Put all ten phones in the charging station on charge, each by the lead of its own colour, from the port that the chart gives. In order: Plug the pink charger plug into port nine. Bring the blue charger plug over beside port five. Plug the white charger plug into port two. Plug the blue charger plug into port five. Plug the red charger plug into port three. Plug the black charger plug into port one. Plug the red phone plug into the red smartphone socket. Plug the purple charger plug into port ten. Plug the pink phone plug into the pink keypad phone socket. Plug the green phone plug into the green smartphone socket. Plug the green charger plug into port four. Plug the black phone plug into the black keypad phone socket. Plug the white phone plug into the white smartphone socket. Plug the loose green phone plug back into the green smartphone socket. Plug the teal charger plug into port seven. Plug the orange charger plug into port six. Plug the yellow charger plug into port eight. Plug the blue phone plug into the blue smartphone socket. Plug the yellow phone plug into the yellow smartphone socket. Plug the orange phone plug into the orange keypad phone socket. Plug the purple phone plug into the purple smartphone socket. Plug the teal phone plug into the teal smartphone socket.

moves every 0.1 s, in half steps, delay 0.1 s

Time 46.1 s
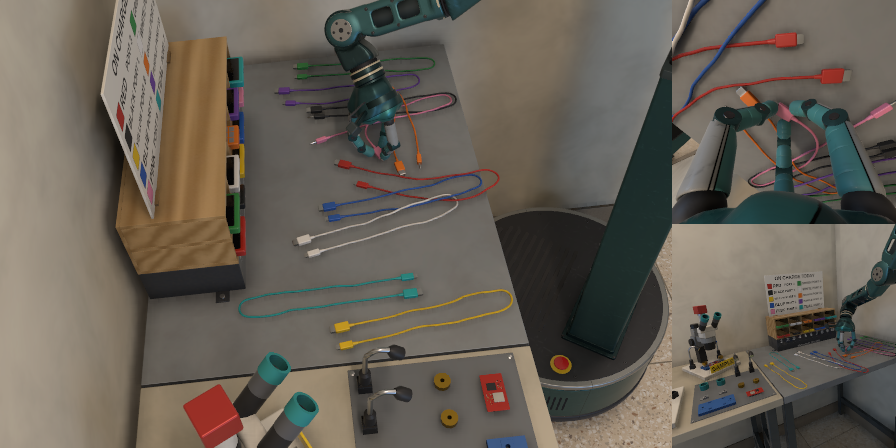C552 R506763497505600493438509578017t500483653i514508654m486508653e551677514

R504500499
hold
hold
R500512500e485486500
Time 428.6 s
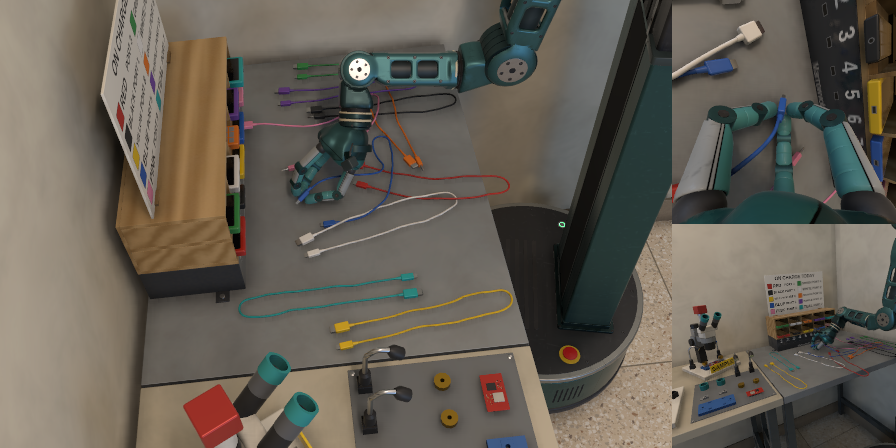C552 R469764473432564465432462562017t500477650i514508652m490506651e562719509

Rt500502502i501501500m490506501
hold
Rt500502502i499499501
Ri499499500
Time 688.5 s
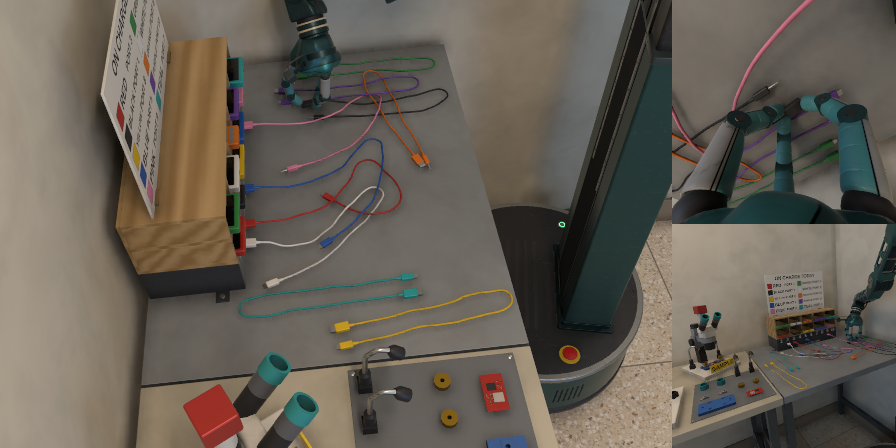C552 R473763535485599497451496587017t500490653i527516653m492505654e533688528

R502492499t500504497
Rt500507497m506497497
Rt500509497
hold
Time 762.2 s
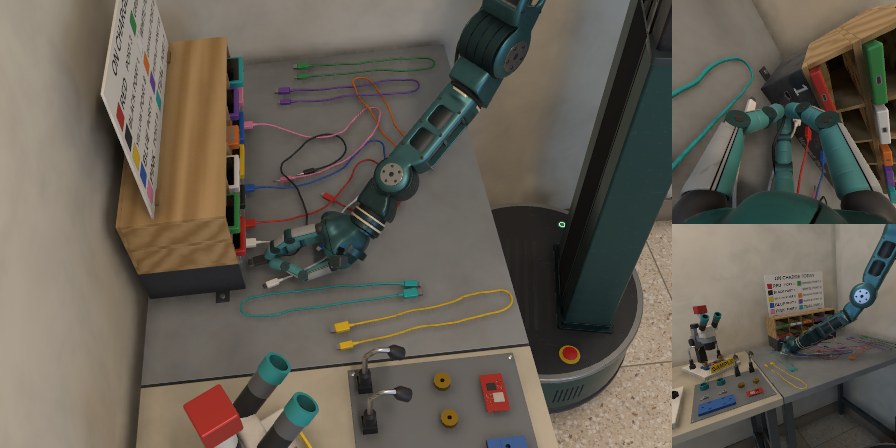C552 R460759431404527489477453585002t500491652i508505654m492505654e552697487

R498488506504502487500
R500494506504502487500
R501496502501500490500
hold
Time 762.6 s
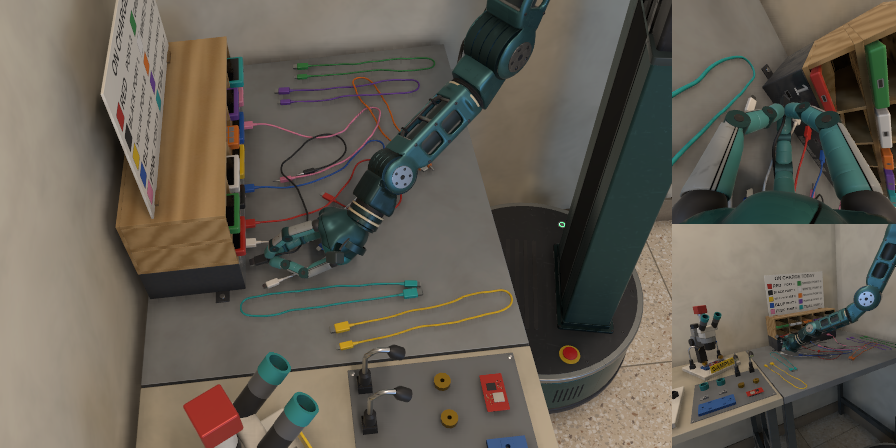C552 R460757432407536490473453584002t500491652i508505654m492504654e554698489

hold
hold
hold
hold
R500498500e507516504
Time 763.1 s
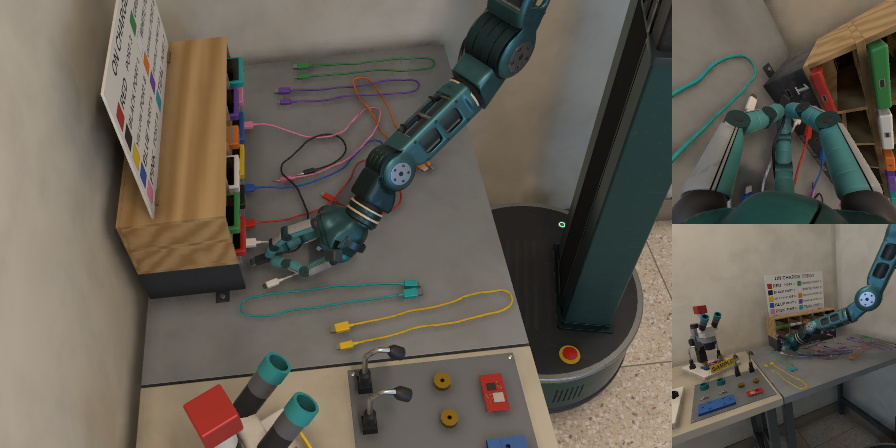C552 R460757432407536490473454584002t500491652i508505654m492504654e554698490

Re510526507
Re512534510
Re512536510
Re512542510
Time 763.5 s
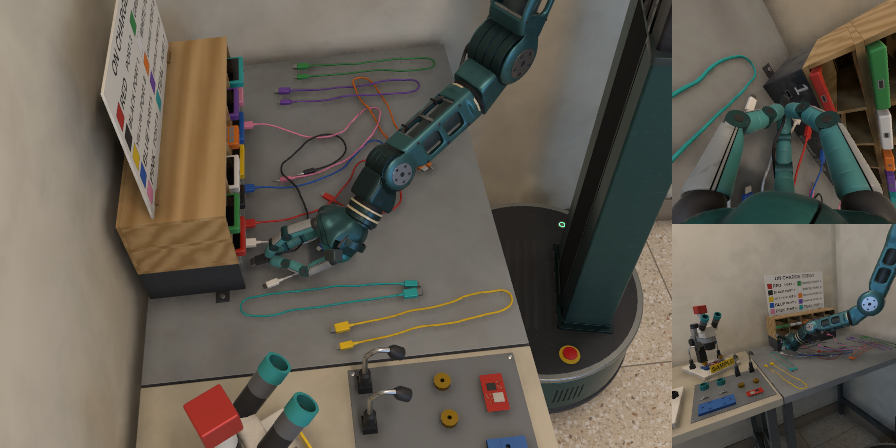C552 R460757432407537490473454584002t500491652i508505654m492504654e556704492

R500498500e512544510
Re510546507
Re509546507
Re507546506
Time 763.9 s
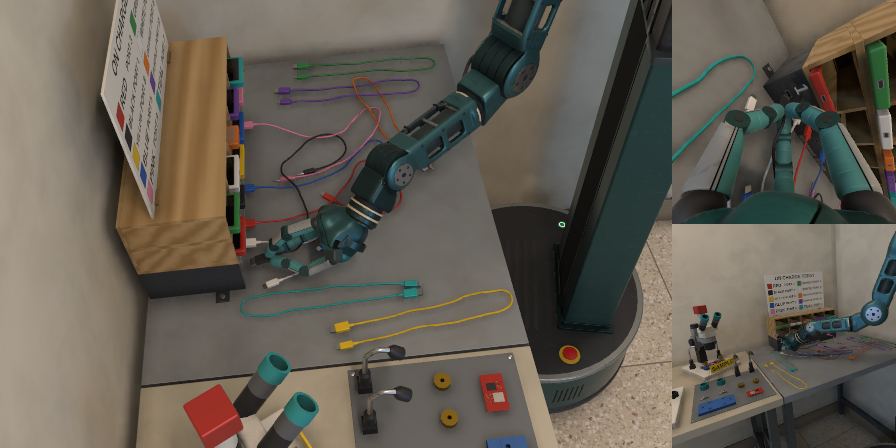C552 R460757432407537490473454584002t500491652i508505654m492504654e559714493

Re505544504
Re503542503
R500500500e504538501
R500502500e502534501
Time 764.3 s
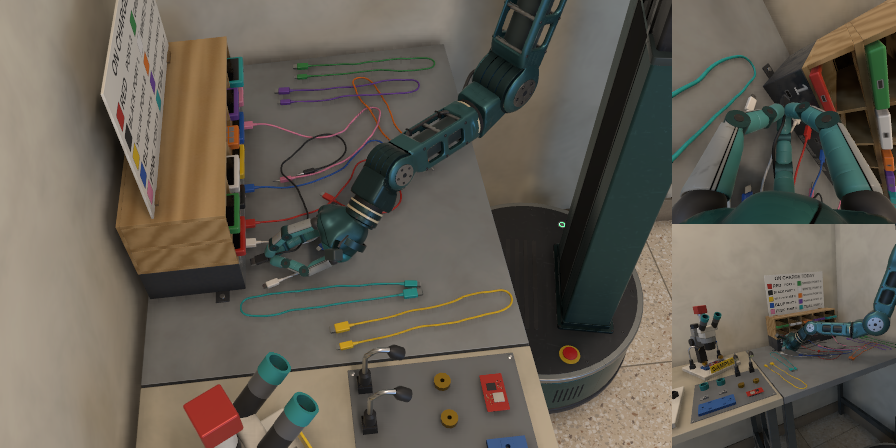C552 R460757432407536490473454584002t500491652i508505654m492504654e560723494

Re500530500
Re500524500
hold
Re500510500
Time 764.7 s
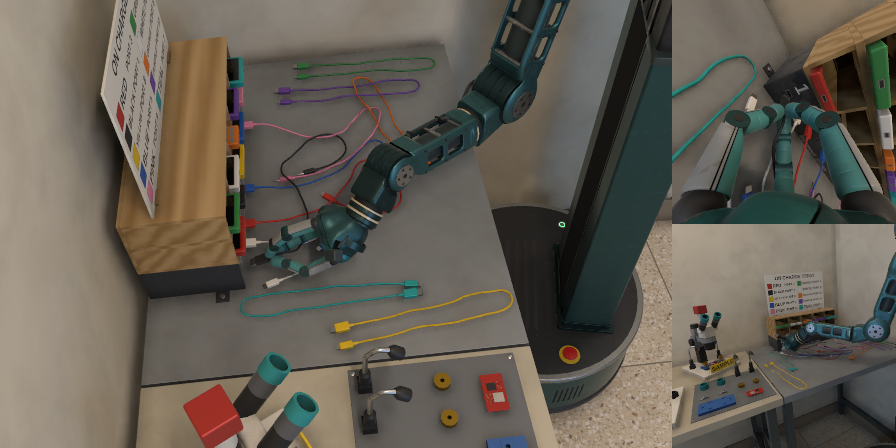C552 R460757432407536490473454584002t500491652i508505654m492504654e560728494

hold
R500502500
hold
hold
hold
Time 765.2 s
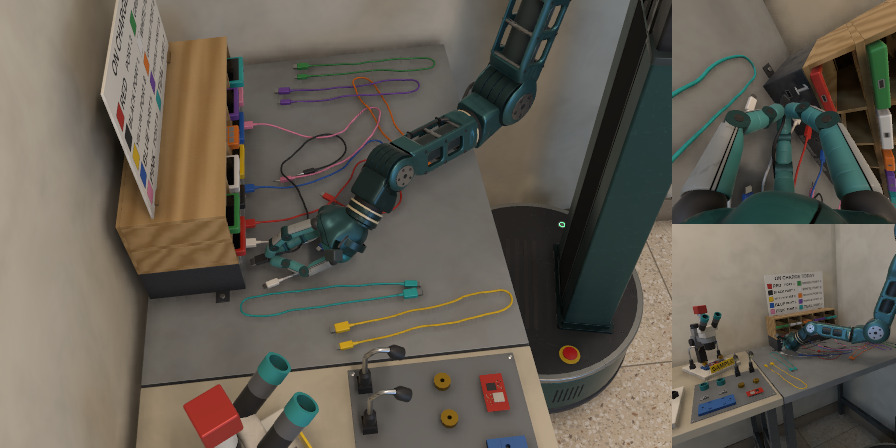C552 R460757432407536490473454584002t500491652i508505654m492504654e560729494

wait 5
R498506499489504509500
R494514500476506520500
R493518502470508525500
R493514504473508523500
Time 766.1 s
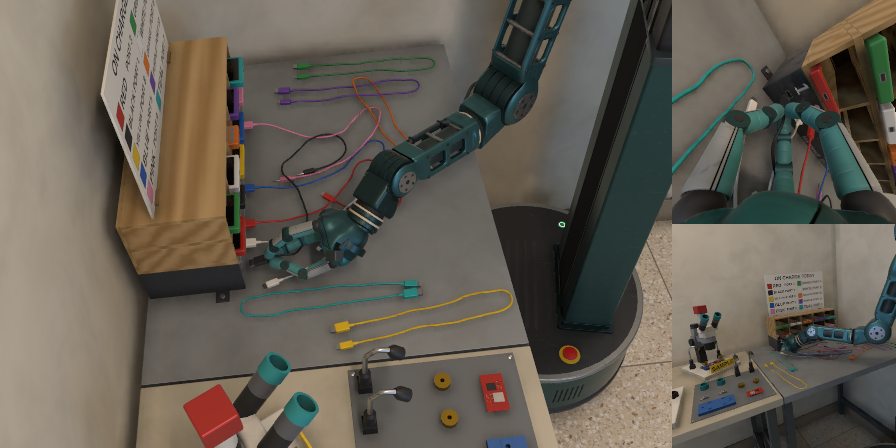C552 R459759432404524490481463591002t500491652i508505654m492504654e561729495

R493508502484506514500
R491502502
R492498498
R494500500
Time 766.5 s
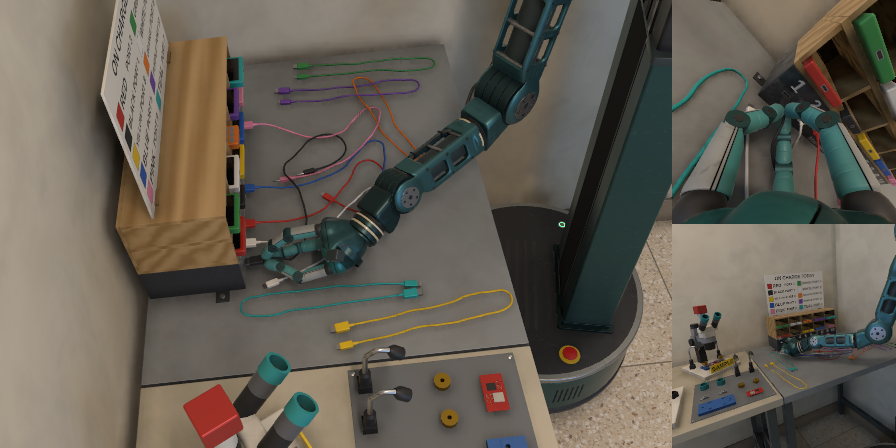C552 R457760432402518491486469594002t500491652i508505654m492504654e561729495

R496500499
R496502499
R496500499
hold
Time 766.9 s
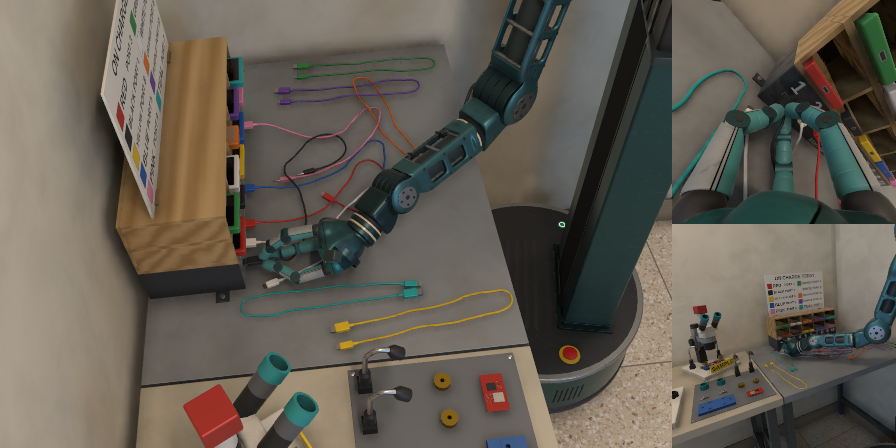C552 R457760432402518491486469594002t500491652i508505654m492504654e560729494

R496498501
hold
R496498499
hold
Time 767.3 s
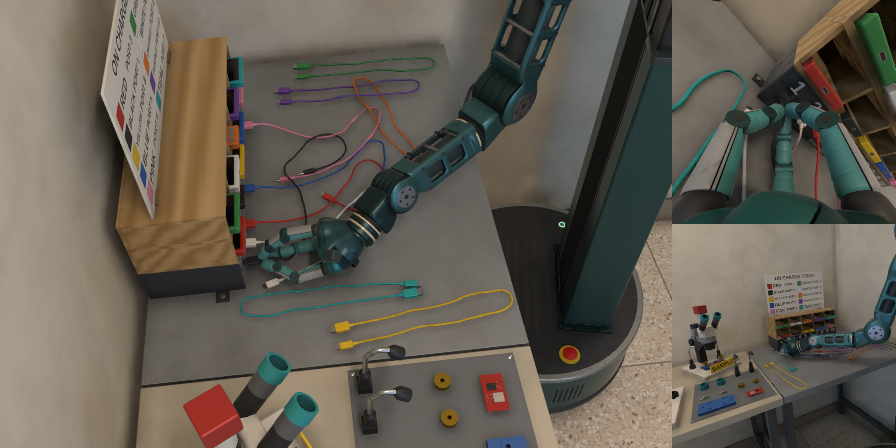C552 R457760432402518491486469594001t500491652i508505653m492504654e560729494

R496500499
R494500498
hold
R494500500
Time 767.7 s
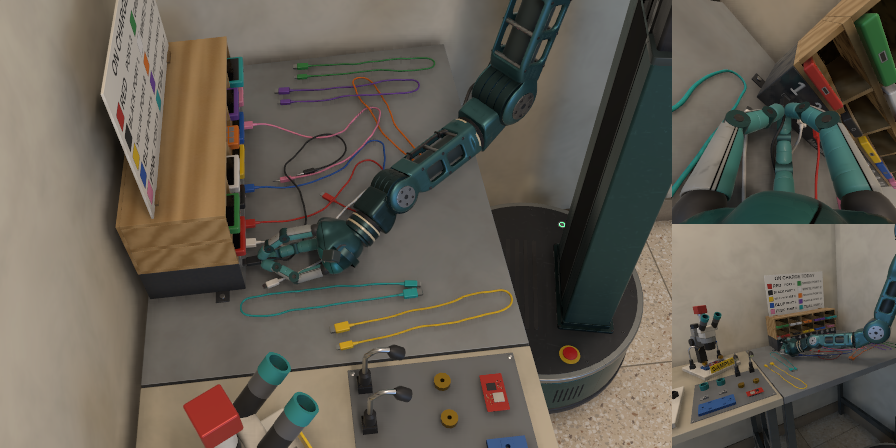C552 R456760432402518491486469594001t500491652i508505653m492504654e560729494

hold
hold
hold
hold
hold
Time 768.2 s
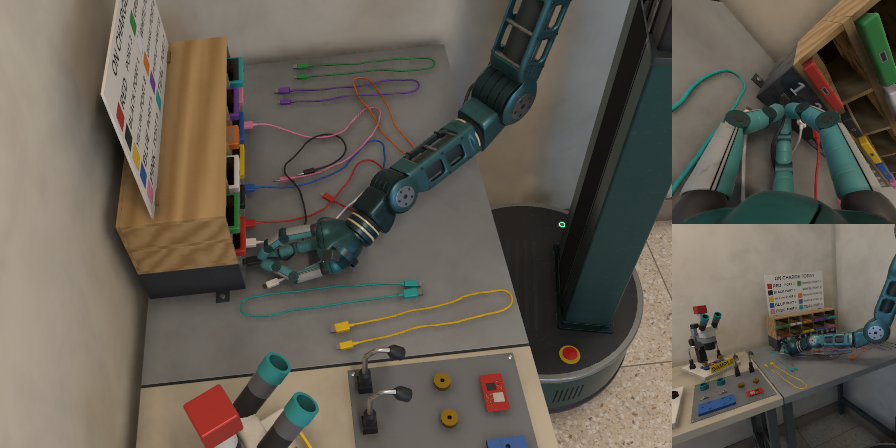C552 R456760432402518491486469594001t500491652i508505653m492504654e560729494

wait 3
R494500498
R492500498
R490500497
R490500497
R488500499
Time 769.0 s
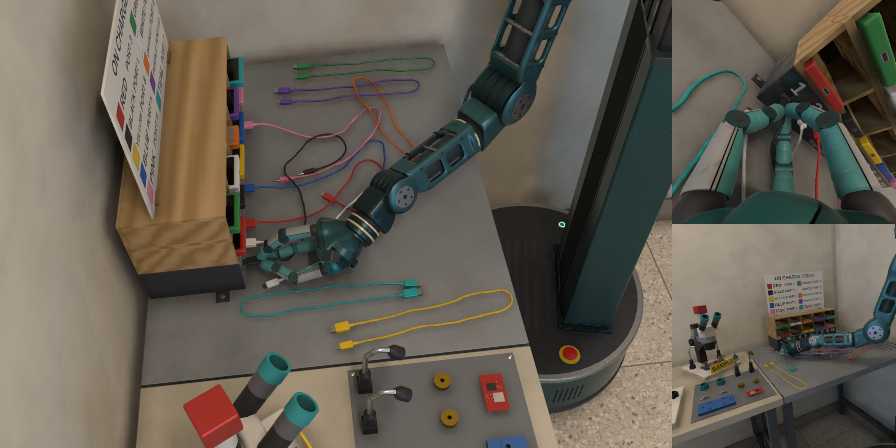C552 R456760432402518491486469594001t500491652i508505653m492504654e559728494

R488500499
Rt500500501m501500498
R488498497t500501501m500500499
Rm500500499
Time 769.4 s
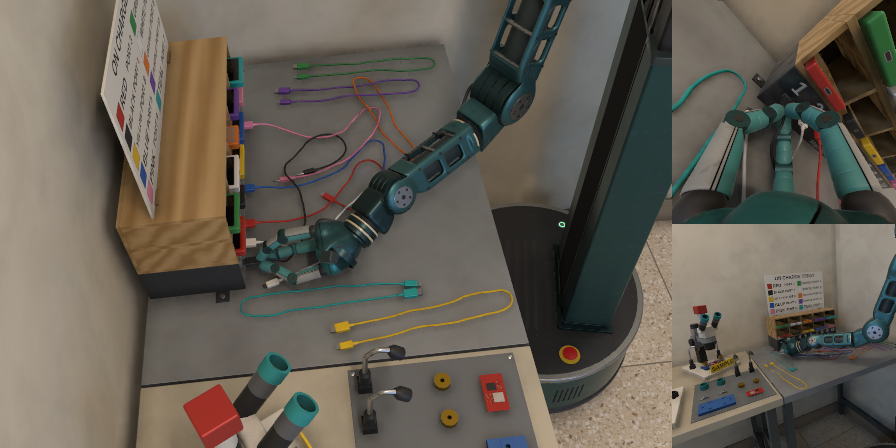C552 R456760432402518491486469594002t500491653i508504653m492505653e559728494

R488496499m502499498
Rm503498497
R488496499499500502500t500501499m505497497
hold
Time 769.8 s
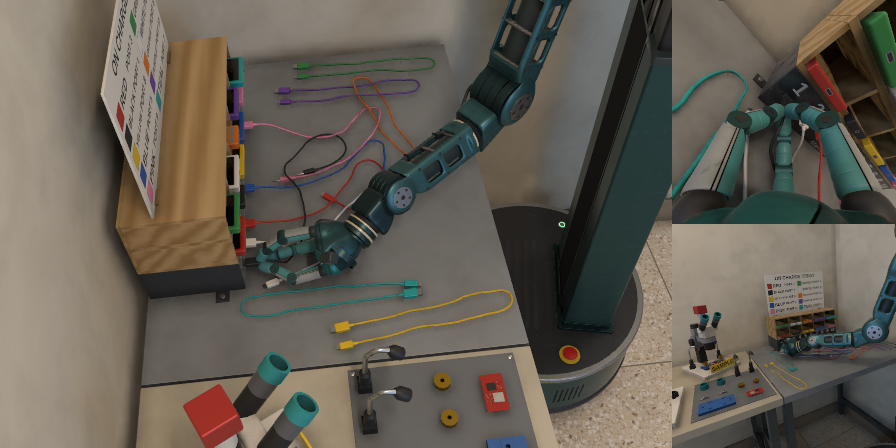C552 R455761431402518491485469594002t500492653i508504653m491505652e559728494

hold
hold
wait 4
R488496499
R486494498
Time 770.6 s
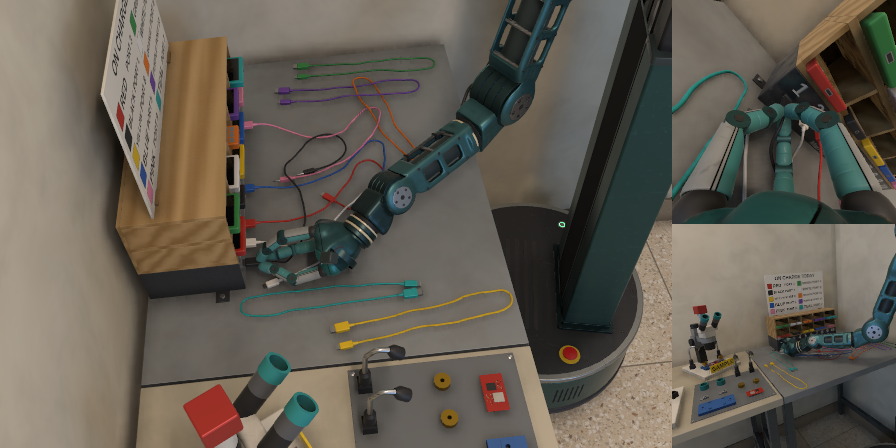C552 R455761431402518490485469594001t500491652i507504652m491505652e559728494

R484494500
hold
R482496499t500501500m502499500
R480496498m504498500
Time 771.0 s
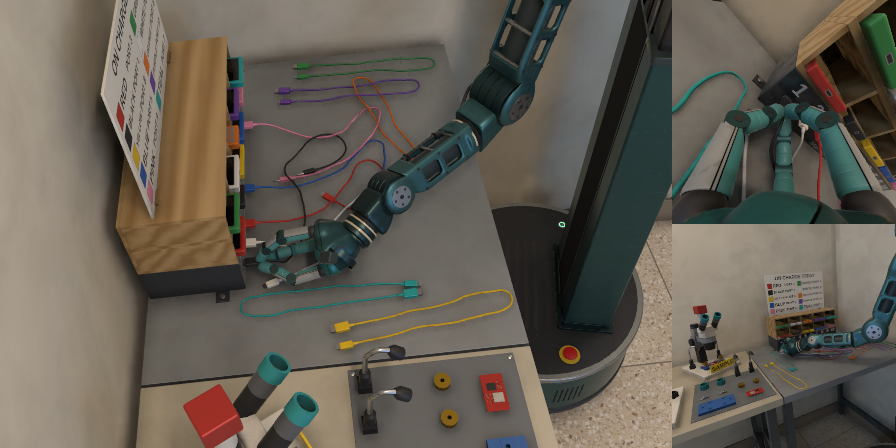C552 R455760431402518490485469594001t500491652i507504652m491505652e558728493

Rm505497500
R485496500
R484494500t500502500m506497499
hold
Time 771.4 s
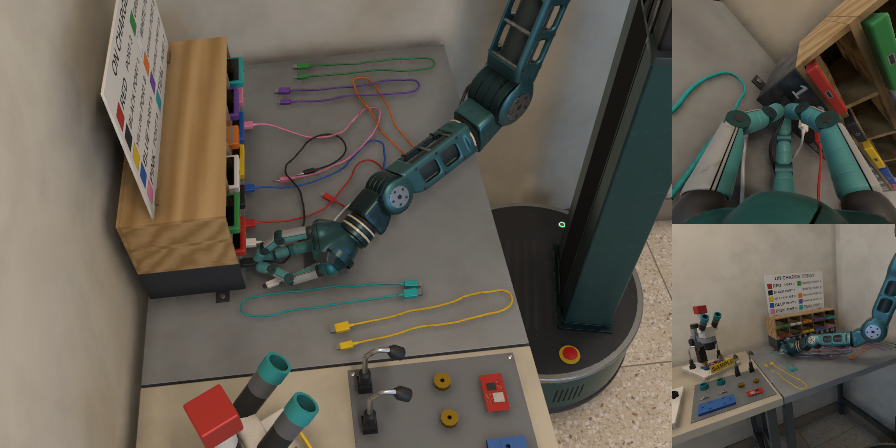C552 R454760431402518490485469594001t500491653i507504653m492505654e558728493

hold
hold
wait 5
R488494499t500500499i500500499m500500498
R492496500t500494499i506503499m494503498
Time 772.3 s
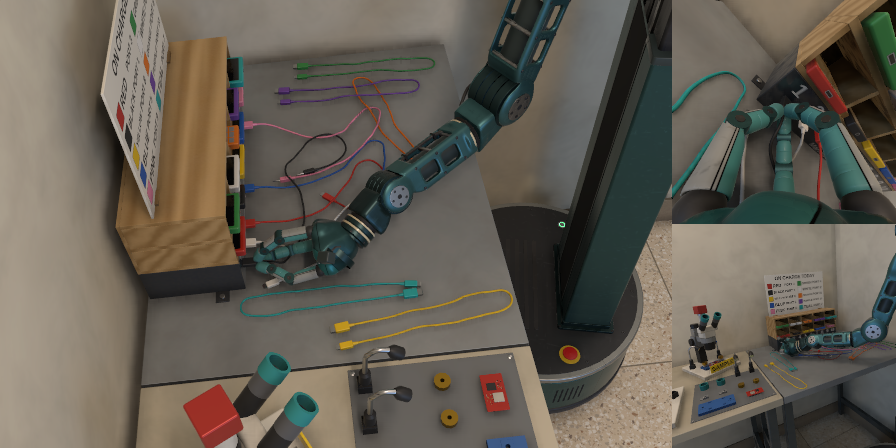C552 R454760431402518490485469594001t500491653i508504653m492505654e558728493

R498496501t500486499i512507499m488507498
R503498503t500483499i514508499m486508498
R508500502t500487499i508504500m488507499
R509500498t500498501i502501501m491505500
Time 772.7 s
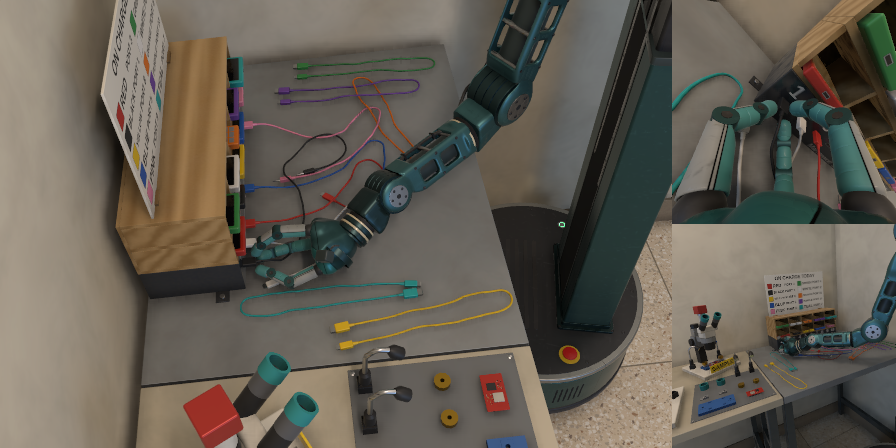C552 R454760432402517491486469594028t500476651i519511651m481511651e558728494

R515500498t500503501
R522498502t500504501m497502501
R534494505m499500501
R538488506m501499501
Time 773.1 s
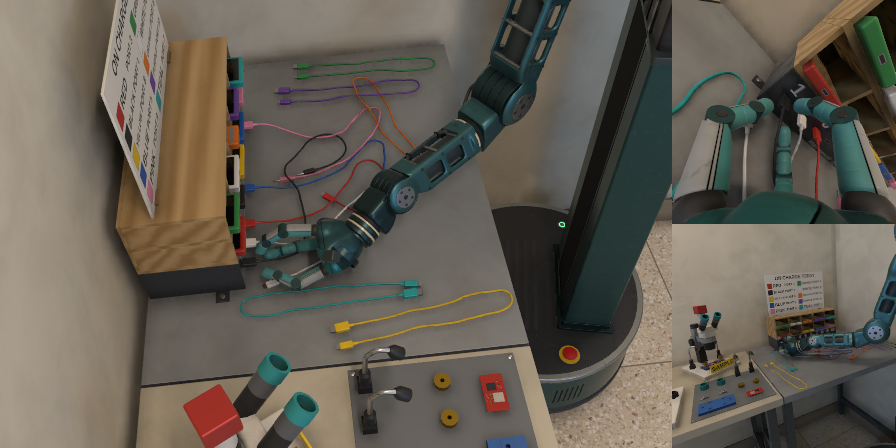C552 R458760432402517491486469594032t500478652i519511652m476514651e562729496

R526490503m502499501
Rm504498501
Rm504498501
Rm504498500
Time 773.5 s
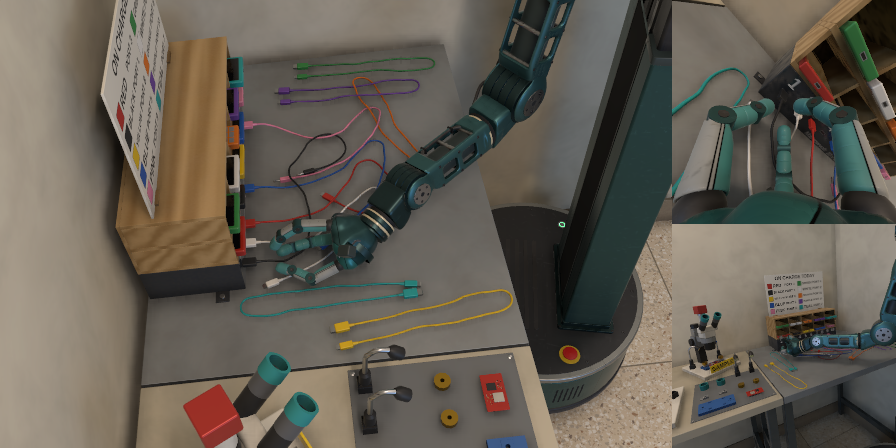C552 R462758432402517491485469594030t500478653i519511652m478513653e565730497

hold
hold
R499498502
hold
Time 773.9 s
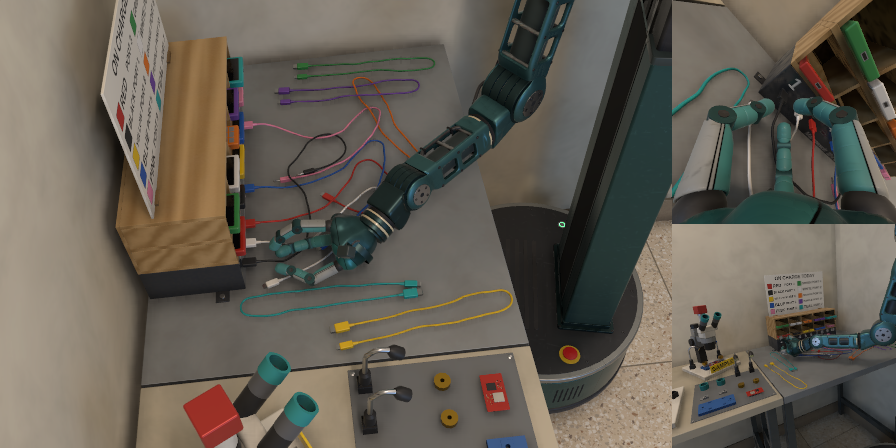C552 R462758432402517491486469594028t500478653i519511652m481511653e565730497

hold
hold
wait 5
R513476512496502493500t500505500i496498500m504497500
R526456526488504482500
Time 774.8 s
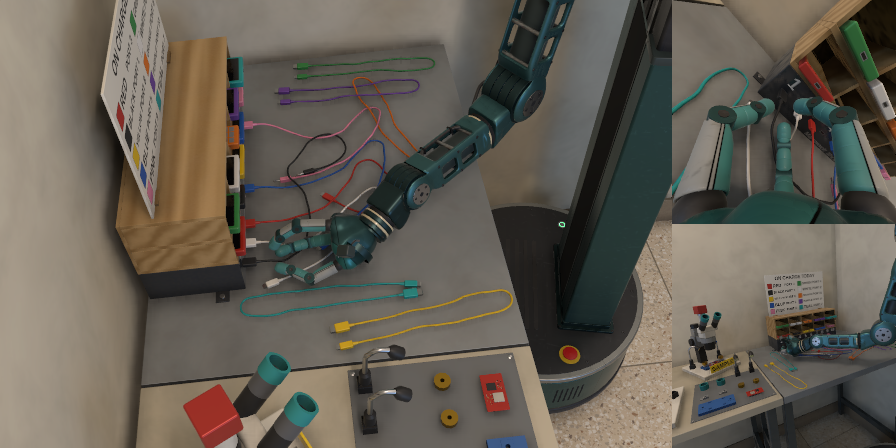C552 R462758433402518491485469594027t500478653i519511652m481511652e566730498

R535458545481508465500t500505500i496497500m504497500
R536474558475512449500t500501499i498499499m502499499
R531484561475514441500t500506498i493496497m507496497
R526490555478516438500t500502500i498499500m502499500
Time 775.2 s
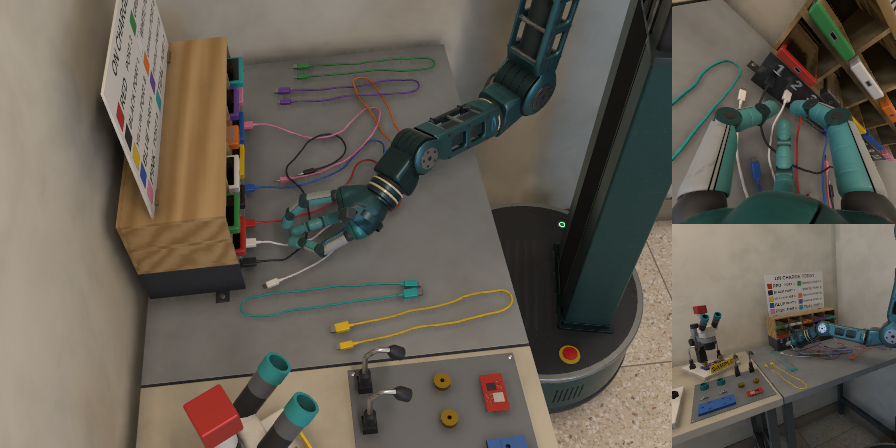C552 R471751444413549492486491599014t500484652i513508651m487508652e571732504

R525494553481516434500t500503499i496498498m504498498
R525496553486516434500t500508496i489494494m511494494
R522498554492516433500t500501500i499499500m501499500
R522498556499516431500t500503499i496498499m504498499
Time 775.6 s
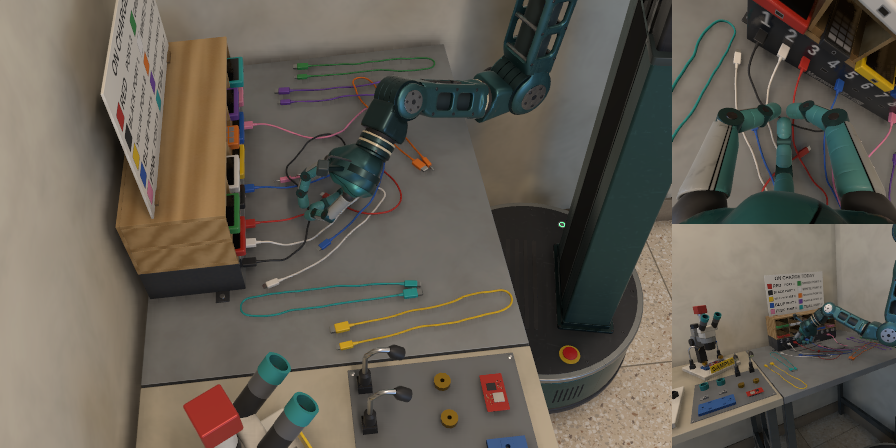C552 R476751454439579493495505600000t500490649i507504649m493504649e564731503

R522500556503514430500
R522504556506512433500t500496502i505503503m495503503
R522510554509510444500
R520516547508508457500
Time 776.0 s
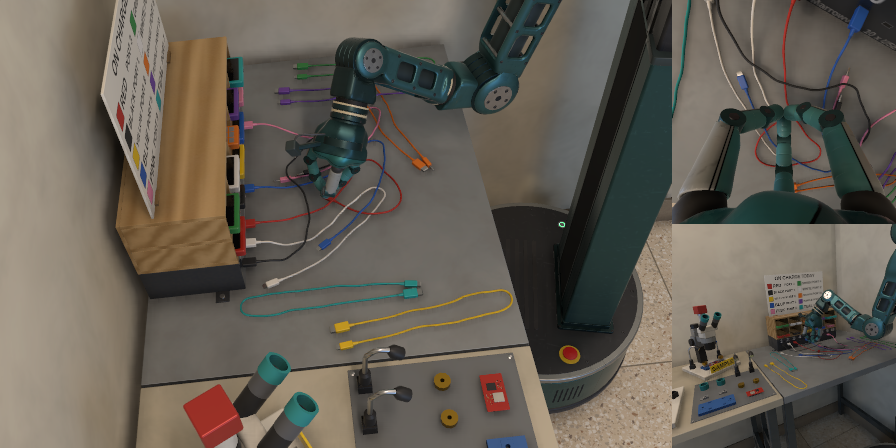C552 R482752466482598499507502600006t500488651i510505651m491505651e549726501

R513512529505506476500
R506504510502502492500
hold
R498500499
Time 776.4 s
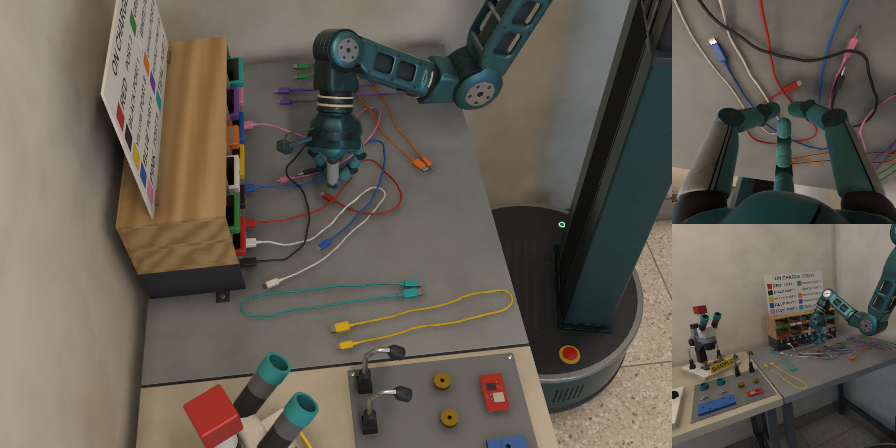C552 R485754471496600502510498600012t500486652i513507653m488507653e546725502

Ri505503499
hold
R500500500i505503499
Ri506503500
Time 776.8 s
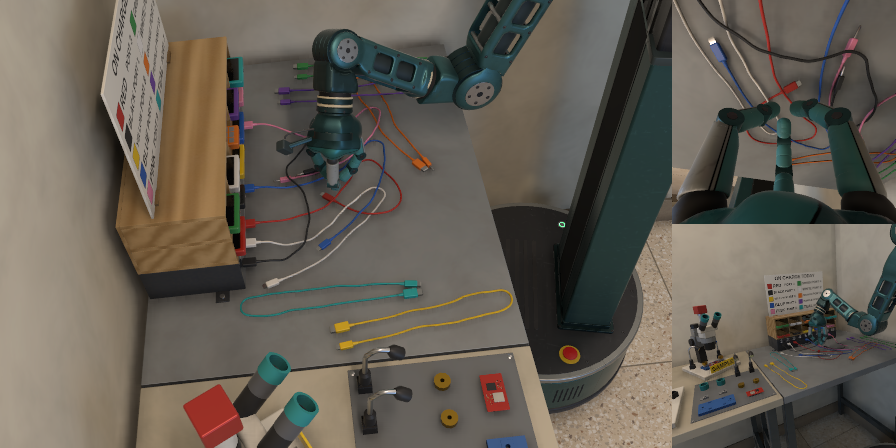C552 R485754471496600502509498600016t500486652i517510652m488507653e546725502

Ri507504501
Ri507504501
hold
hold
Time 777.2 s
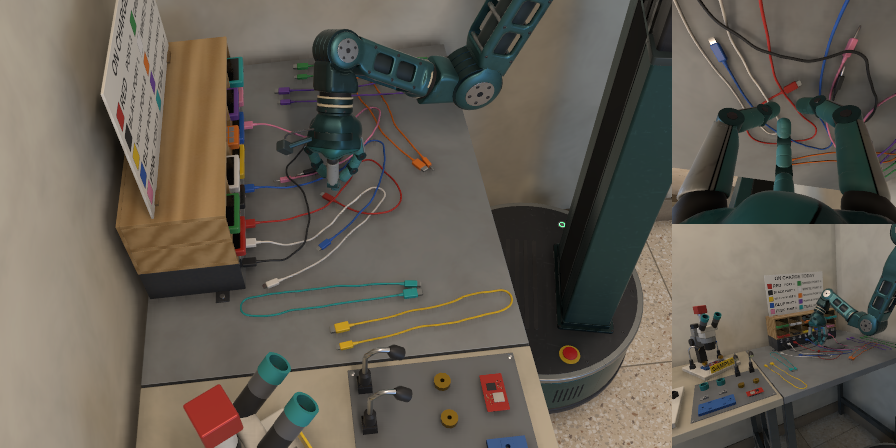C552 R485754471496600502509498600021t500486652i524514652m488507653e546725502

hold
hold
Rt500495500m495503500
hold
hold
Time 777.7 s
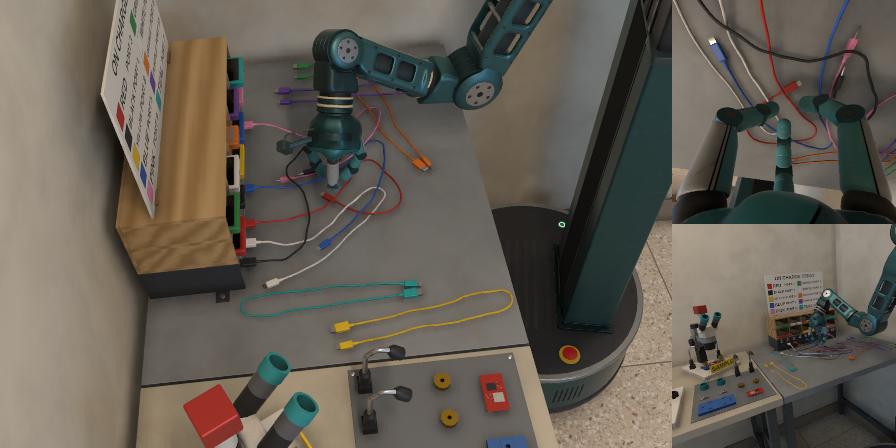C552 R485754471496600502509498600028t500481652i525515653m484509653e546725502

hold
hold
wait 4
R493512502509500511500
R486524504519502522500
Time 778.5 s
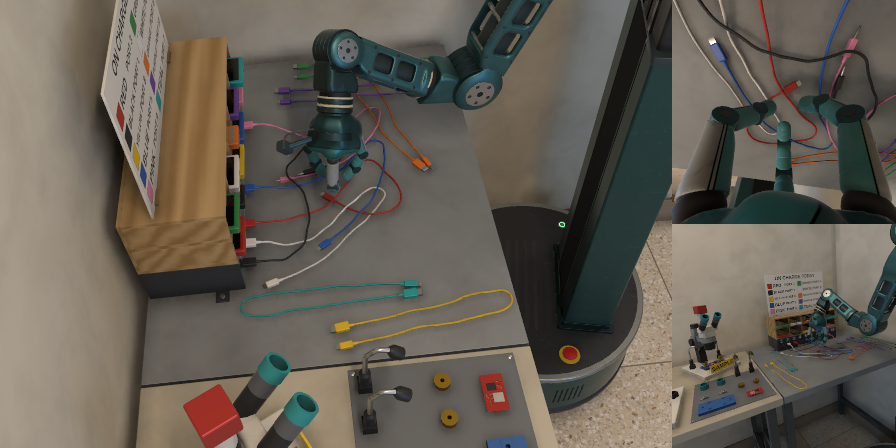C552 R484755472493600505510496599029t500481652i525515653m483510653e547726502

R486528504523502527500
R484528504523502529500
R484528504523500529500
R486528506522500527500
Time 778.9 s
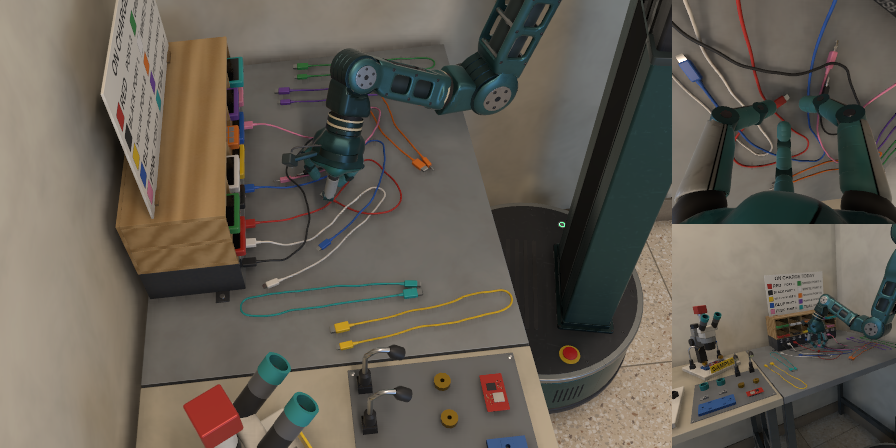C552 R480761473474594522513481597029t500481652i525515653m483510653e555728500

R491526504514500518500
R498524501
R502516499
R508508494
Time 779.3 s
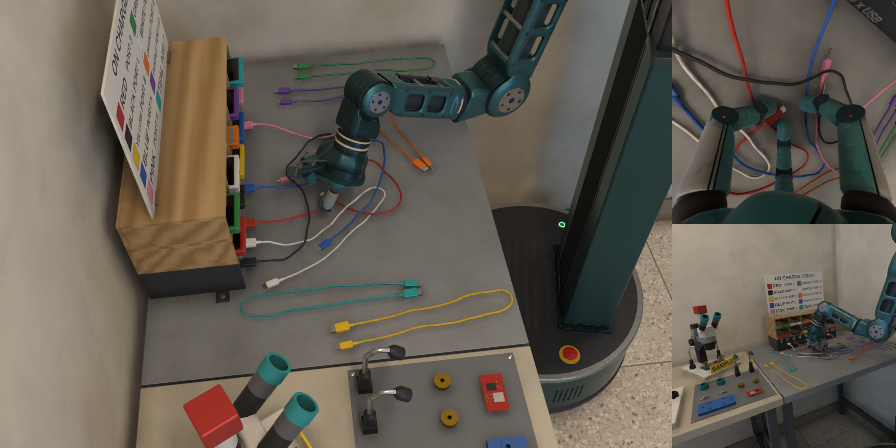C552 R479765474466590527515477596029t500481652i525515653m483510653e559729501

R513502489
R518502488t500498501
R518502488t500496502
R518502488499500498500t500495502
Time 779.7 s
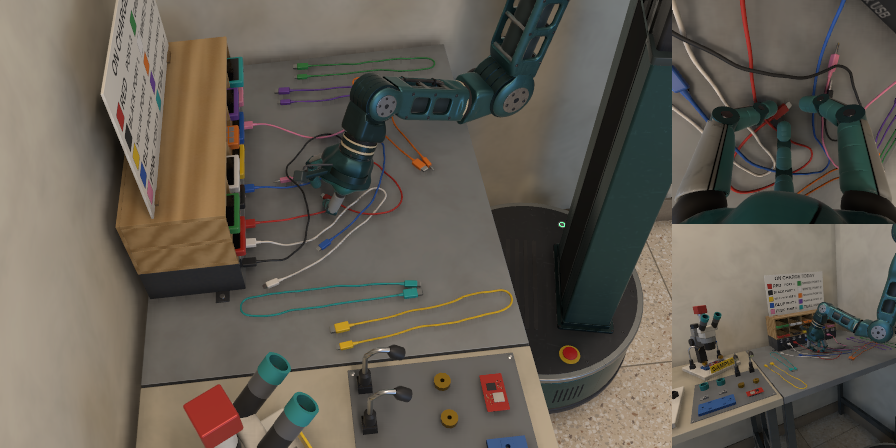C552 R482765471466590527515477596029t500481652i525515653m483510653e561730501

R510502493491500487500t500494502
R500504500484500477500t500494502
R495504505479500471500
R495504505480500469500
